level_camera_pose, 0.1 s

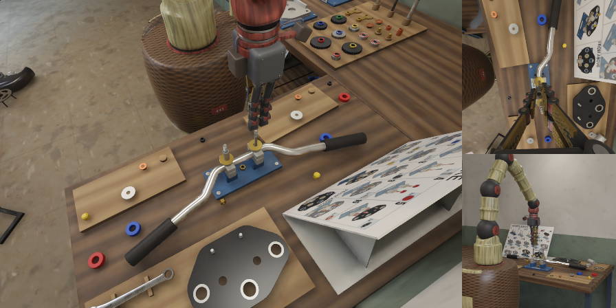R 26 383 363, -1 100 0, 42 0 -91, 11. Camera 1422, -6 82 57, 100 7 0
R507596341499600500542500409011

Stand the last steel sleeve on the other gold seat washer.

R507596341499600500542500409000
